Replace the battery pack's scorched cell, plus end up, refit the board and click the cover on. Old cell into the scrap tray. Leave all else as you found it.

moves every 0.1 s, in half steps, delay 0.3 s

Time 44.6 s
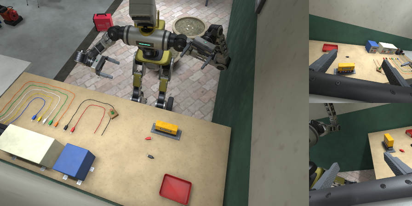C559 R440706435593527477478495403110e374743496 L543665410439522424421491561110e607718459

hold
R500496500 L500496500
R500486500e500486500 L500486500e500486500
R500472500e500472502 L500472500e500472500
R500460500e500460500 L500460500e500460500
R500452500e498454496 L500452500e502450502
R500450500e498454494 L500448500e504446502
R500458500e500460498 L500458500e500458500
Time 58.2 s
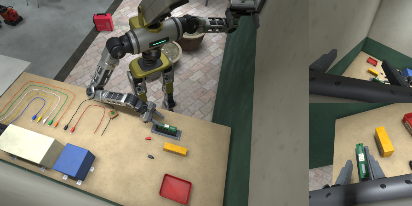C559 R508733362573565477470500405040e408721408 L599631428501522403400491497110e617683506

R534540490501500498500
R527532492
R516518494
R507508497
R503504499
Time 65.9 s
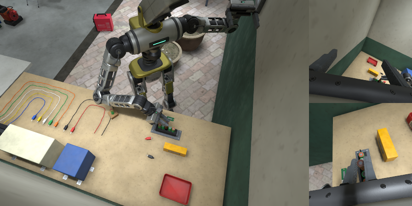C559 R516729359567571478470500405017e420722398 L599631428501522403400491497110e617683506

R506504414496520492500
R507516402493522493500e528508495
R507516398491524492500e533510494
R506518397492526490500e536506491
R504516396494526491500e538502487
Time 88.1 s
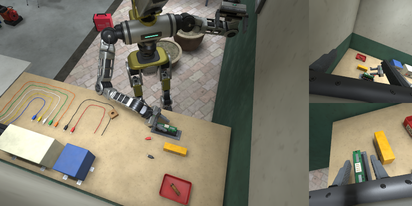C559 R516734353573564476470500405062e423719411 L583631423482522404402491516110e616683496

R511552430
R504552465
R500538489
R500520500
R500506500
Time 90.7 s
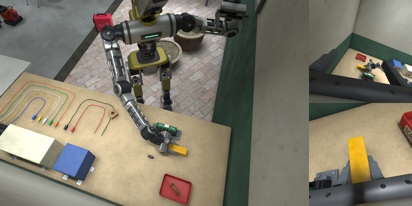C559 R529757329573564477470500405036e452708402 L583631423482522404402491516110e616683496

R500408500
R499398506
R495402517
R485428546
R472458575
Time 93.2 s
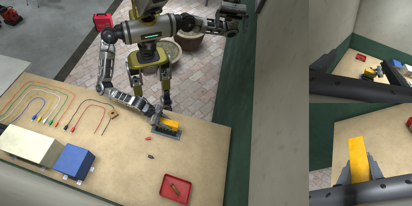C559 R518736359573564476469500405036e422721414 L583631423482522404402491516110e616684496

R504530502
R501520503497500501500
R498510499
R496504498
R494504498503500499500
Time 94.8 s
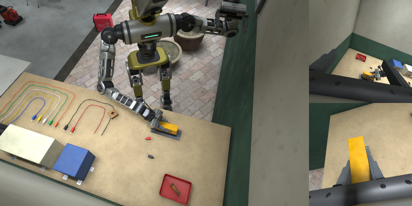C559 R518747359573564477469500405036e422723417 L583630424482522404402491516110e616683496

R503532499
R503524499
R500514500501500503500
R500504500
R500496500502500501500
hold
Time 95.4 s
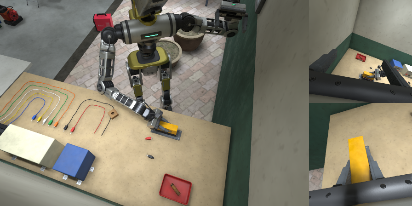C559 R518748359573564477469500405036e422723417 L583631424482522404402491516110e616684496

hold
R501494498500500500539
hold
R500498500
hold
R499500502502500501500
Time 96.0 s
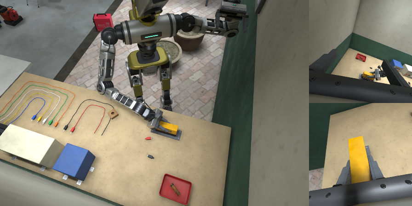C559 R518747359573564476469499405062e422723417 L583631423482522404402491516110e616683496

R491490505
R477478508
R458462512
R445446517
R438440521e446486509
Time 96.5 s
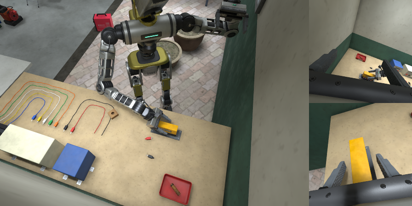C559 R516744360573564477469500405075e420722417 L583631423482522404402491516110e616683496

R441442520
R456456516
R472472510
R487486505
hold
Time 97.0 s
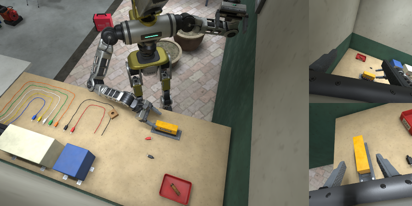C559 R501730365573564476469500405075e406718419 L583631423482522404402491516110e616683496

hold
hold
hold
hold
hold
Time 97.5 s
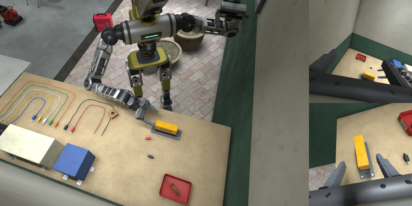C559 R499728365573564477469500405075e404717419 L583631423482522404402491516110e616683496

hold
hold
hold
hold
hold
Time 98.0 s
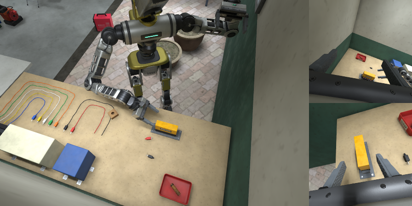C559 R499728365573564477469500405075e404717419 L583631423482522404402491516110e616683496

done
